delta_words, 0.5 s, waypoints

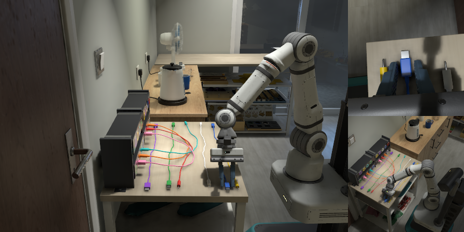R 179 607 923, -1 87 -49, -100 1 3, 25. Base. Camera 624, 0 36 93, 100 1 0

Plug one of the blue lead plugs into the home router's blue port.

R right 0 close 25
